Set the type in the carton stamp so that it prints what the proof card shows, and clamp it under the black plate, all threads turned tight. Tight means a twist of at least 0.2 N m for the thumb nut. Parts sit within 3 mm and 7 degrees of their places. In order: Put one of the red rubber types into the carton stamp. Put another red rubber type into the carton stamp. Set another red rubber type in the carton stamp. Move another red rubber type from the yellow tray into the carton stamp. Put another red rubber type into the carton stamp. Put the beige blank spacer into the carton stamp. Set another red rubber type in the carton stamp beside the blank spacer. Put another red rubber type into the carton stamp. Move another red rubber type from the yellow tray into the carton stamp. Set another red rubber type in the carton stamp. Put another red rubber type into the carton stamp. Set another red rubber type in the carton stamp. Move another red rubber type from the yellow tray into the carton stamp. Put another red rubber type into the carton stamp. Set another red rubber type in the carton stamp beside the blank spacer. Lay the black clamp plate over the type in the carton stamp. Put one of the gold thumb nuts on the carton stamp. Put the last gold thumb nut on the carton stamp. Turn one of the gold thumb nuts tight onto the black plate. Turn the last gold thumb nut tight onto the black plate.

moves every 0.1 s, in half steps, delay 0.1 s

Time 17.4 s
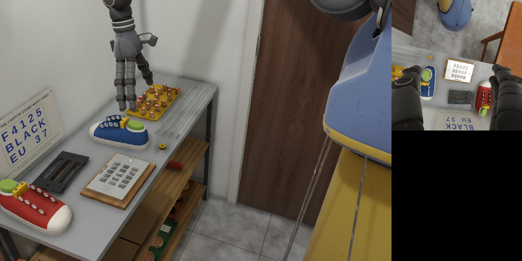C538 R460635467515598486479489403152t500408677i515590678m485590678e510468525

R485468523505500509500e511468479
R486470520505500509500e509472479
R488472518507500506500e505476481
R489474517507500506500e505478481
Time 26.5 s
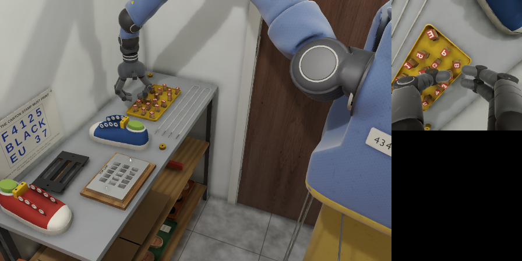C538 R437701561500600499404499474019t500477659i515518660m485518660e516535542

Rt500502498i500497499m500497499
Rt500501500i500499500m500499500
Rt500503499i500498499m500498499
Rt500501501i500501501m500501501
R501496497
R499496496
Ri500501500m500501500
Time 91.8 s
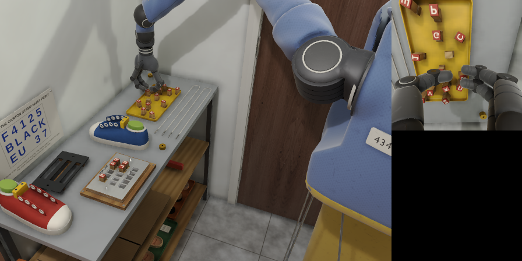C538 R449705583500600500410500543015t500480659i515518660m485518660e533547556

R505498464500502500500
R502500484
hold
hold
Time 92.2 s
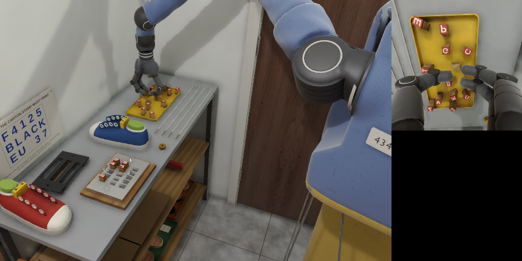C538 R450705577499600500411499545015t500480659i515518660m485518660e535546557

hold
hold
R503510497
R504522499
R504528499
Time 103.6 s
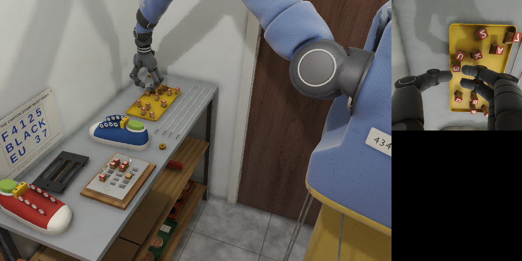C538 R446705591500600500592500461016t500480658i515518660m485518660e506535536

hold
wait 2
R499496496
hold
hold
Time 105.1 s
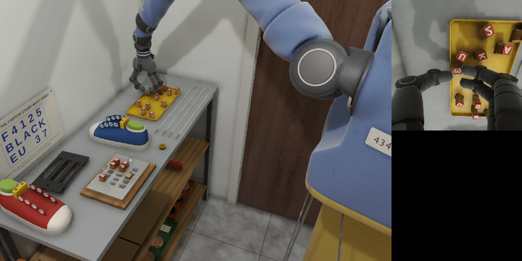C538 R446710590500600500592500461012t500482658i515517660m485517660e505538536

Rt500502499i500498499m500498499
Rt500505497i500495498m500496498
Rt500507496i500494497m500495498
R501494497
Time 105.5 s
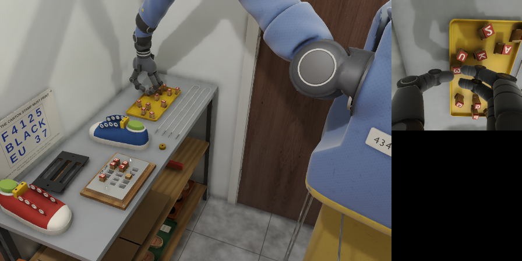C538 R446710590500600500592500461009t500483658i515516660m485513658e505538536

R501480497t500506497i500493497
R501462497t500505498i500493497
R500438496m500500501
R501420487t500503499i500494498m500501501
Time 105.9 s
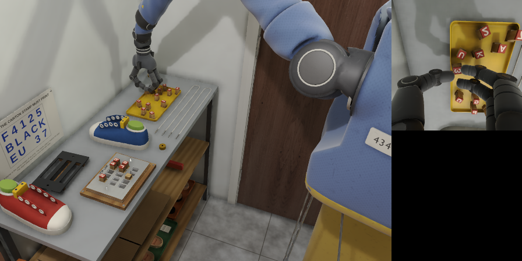C538 R446705590500600500592500461007t500484658i515517660m485510657e506536535

R503412463t500502499i500495498m500502501
R502414433503502501500t500501499m500502501
R502424400504502500500i500496498m500502501
R501436375504502500500t500501500m500502501
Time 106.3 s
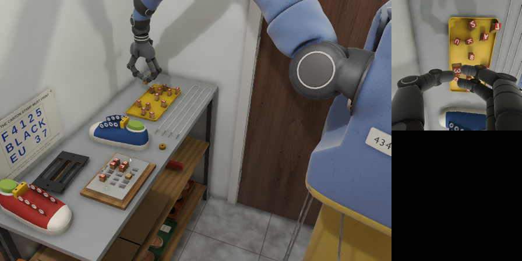C538 R446687580499600502592502460008t500483658i515516660m485512659e511521529

R502460362504502500500t500501500i500497499
R502482360504504500500
R502496360503504501500i500498499
R502500360503502501500
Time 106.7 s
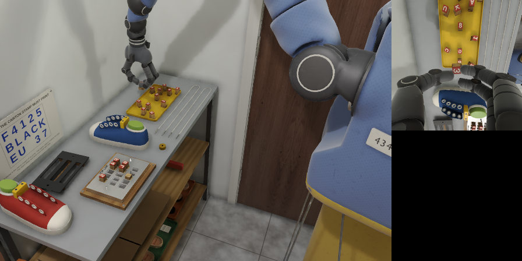C538 R446680552498600506591504458009t500483659i515516660m485513659e514507518

R504498359504502500500
R505496359505502502500
R504496359505502502500
R504498359503502501500
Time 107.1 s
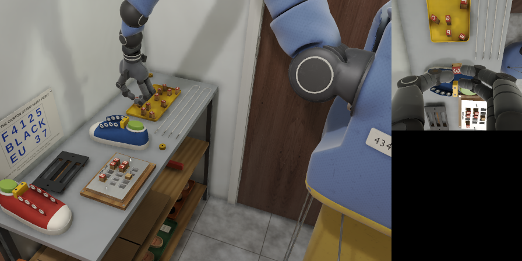C538 R446681522496599510590508457009t500483659i515516660m485514659e513502510

R504498361503504501500
R504498361504504500500
R504498361504502500500
R504498361504502500500
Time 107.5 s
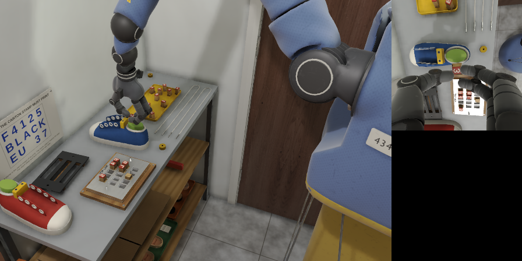C538 R446680493496599514589510455009t500483659i515516660m485514659e506501503

R503496364505502502500
R503498368e440520450
R504502378503502501500
R504506393503502501500
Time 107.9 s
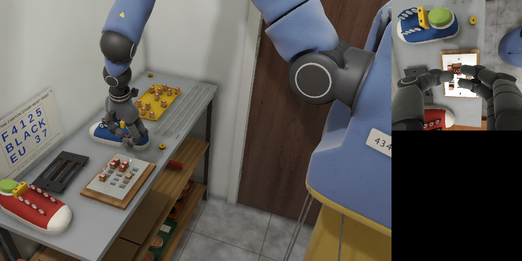C538 R445681464495598518588513455009t500483659i515516660m485514659e495503492

R506524414503502501500
R505544434
R503560458e435560476
R503564475
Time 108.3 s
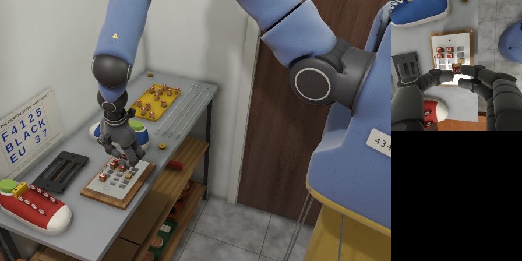C538 R446688447495598520587514454009t500483659i515516660m485514659e482510483

R504550488
R502532495
R502512499
hold
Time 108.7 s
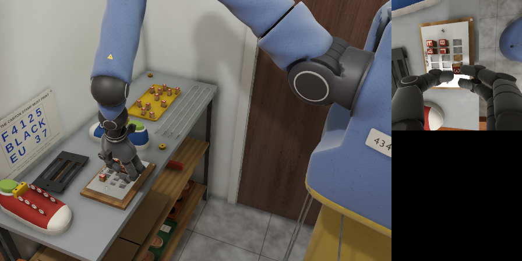C538 R445698444495598520587514454009t500483659i515516660m485514659e473520481

R504496500
hold
hold
hold
R503498501
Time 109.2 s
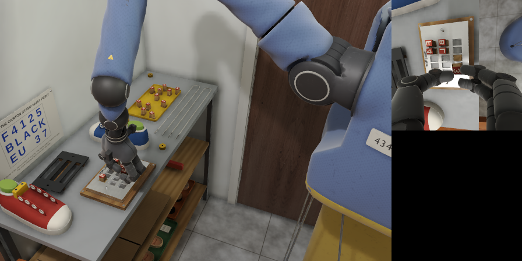C538 R446698444495598520587514454009t500483659i515516660m485514659e473520481

R503498503
hold
hold
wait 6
R501506497506504504500
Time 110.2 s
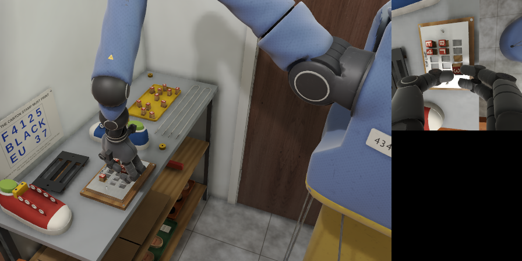C538 R446698445495598520587514454009t500483659i515516660m485514659e473520481

R500516496511506506500
R500520496
R501516497503502501500
R504510500
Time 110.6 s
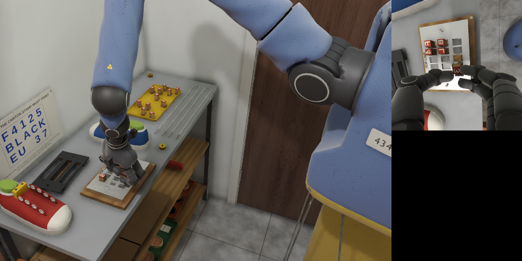C538 R445701444493597525586519452009t500483659i515516660m485514659e469524476

R506506498
R505504496
R503504497498500501500
R503504501489500498500
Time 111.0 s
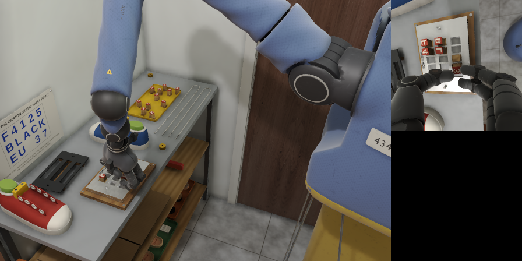C538 R446704444493597525586519452009t500483659i515516660m485514659e467526476

R501504508478500493500
R501504513472500494500e535504579
R498504511473500496500
R500500504483500496500
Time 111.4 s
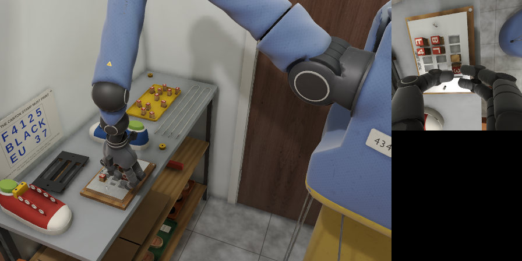C538 R445705445496599512586510450009t500483659i515516660m485514659e472526487

R501498502493500498500
hold
hold
hold
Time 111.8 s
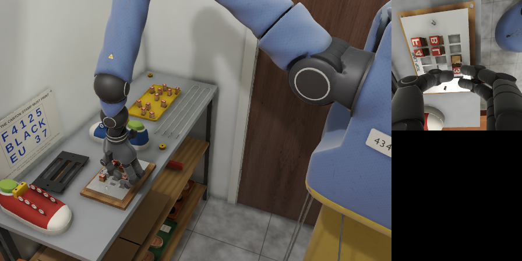C538 R445706445498600505586504449009t500483659i515516660m485514659e475526493

hold
hold
R504496500
hold
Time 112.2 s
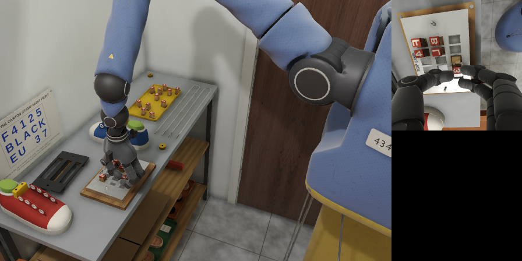C538 R445706445498600504586504449009t500483659i515516660m485514659e475526493

hold
R502496499
hold
Rt500501499i500499500
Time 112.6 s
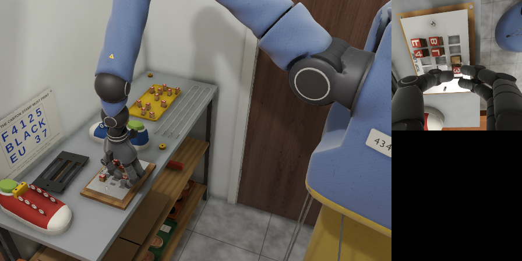C538 R445706445498600504586504449009t500483659i515516660m485514659e475526493

Rt500500499i500499500
Rt500498500i500502500m500502500
Rt500497500i500503500m500503500
Ri500502500m500503500
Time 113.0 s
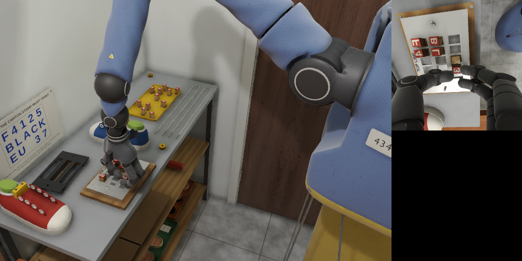C538 R445706445498600504586504449010t500482659i515516660m485514659e475526493

Rm500503501
R503488501
R503472501
R506450515500496500500
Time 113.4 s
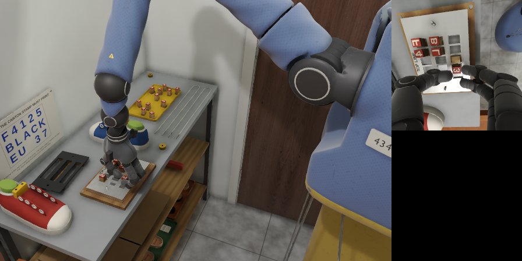C538 R445705445498600504586504449015t500480659i515518660m485517660e475525493

R511430534500490500500
R519430566500480500500
R527448597499472498500e570438520
R530470621499466498500e563452525
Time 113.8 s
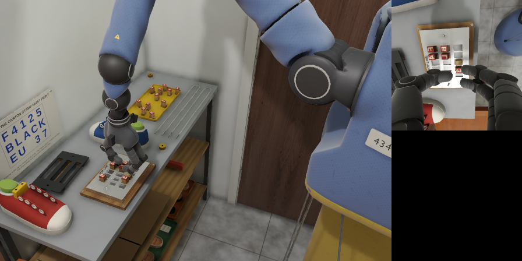C538 R447693452497600504590505456015t500480659i515518660m485518660e487513495

R531488630499464498500e555470530
R532496633499462498500e546480531
R535500635500460500500e541486529
R535496635500462500500e536488527
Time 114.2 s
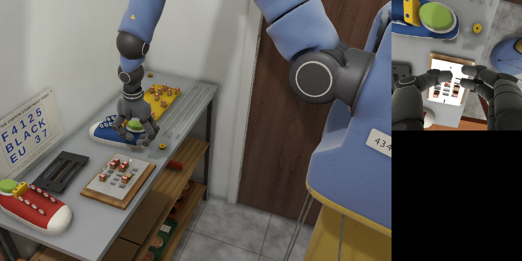C538 R454690479498600502598503481015t500480659i515518660m485518660e500504500

R535498635502462499500
R534496637502460499500
R532498633500460500500
R533498635500462500500
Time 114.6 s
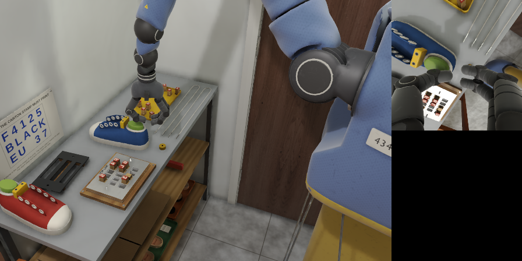C538 R461690507497600501599503510015t500480659i515518660m485518660e508501505

R532498633502462499500
R534498633501462497500
R534498633501462497500
R533498631502462499500
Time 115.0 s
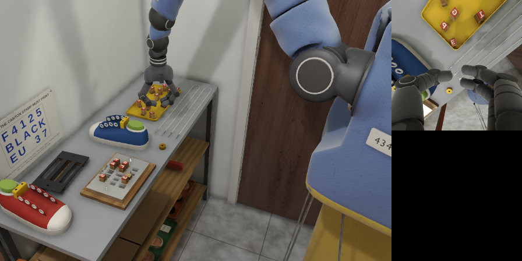C538 R468690537498600500593502538015t500480659i515518660m485518660e512502510

R533498631502462499500
R531498632502462499500
R531498630502462499500
R530500621502464499500
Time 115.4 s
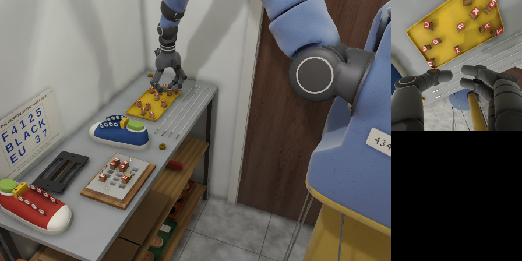C538 R475690565499600499578501562015t500480659i515518660m485518660e511507515

R527500610502468499500
R523508592502474499500
R519522572502480499500
R513542551503484501500
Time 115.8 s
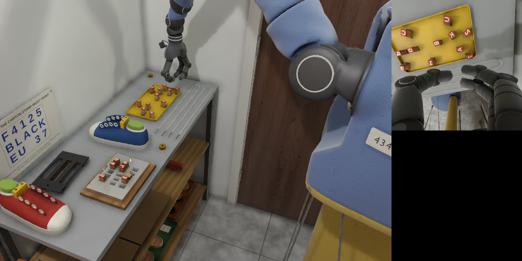C538 R480691589500600499561501579015t500480659i515518660m485518660e509515522

R510558532503490501500
R506556515
R502540506502498499500
R501522497e491530516
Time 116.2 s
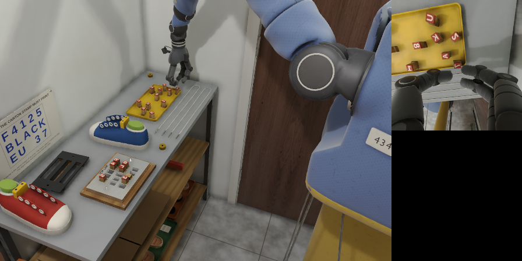C538 R483702597500600499554501584015t500480659i515518660m485518660e505526528

R501506497e498518511
Re497514508
R501496497
hold
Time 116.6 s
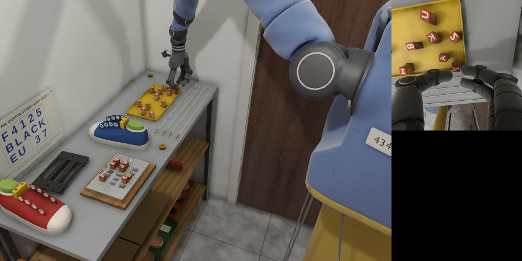C538 R483705598500600500553500585015t500480659i515518660m485518660e505529530

hold
hold
hold
R498496494
hold
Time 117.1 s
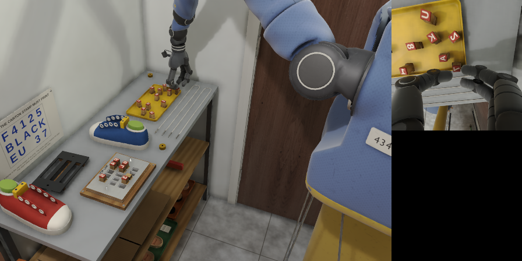C538 R483705598500600500554500584015t500480659i515518660m485518660e505529530

hold
hold
R500504496
R502512495
R503516497
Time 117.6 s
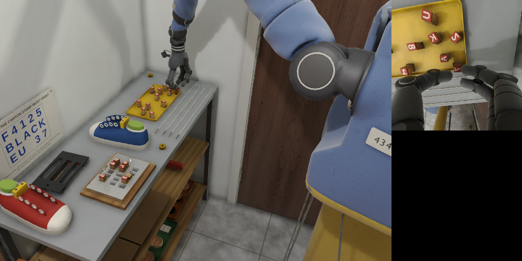C538 R482706597500600500554500584015t500480659i515518660m485518660e504529530

R501514497
R499508498
R499502498t500504500i500497500m500497500
Rt500504499i500497499m500498499
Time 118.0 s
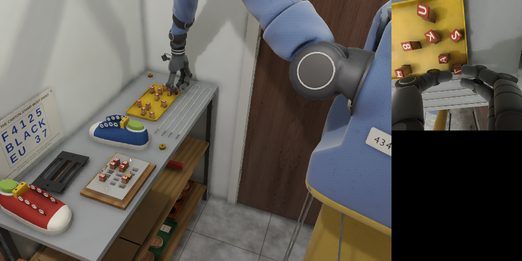C538 R482709597500600500554500584015t500480659i515518660m485518660e503531531

Rt500503500i500497500m500497500
Rt500502499i500498499m500498499
Rt500504498i500496498m500497499
Rt500505497i500495497m500497498
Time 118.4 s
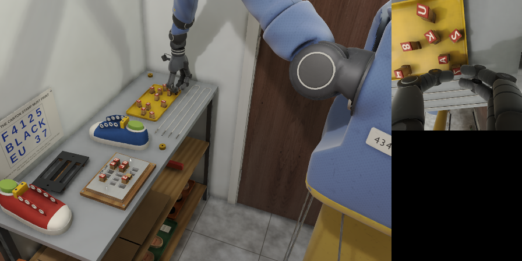C538 R482709597500600500554500584010t500483659i515516661m485515660e503531531

R501494497t500504497m500498499
R501480497t500504498i500495498
R501462497
R502438493t500503499i500495498
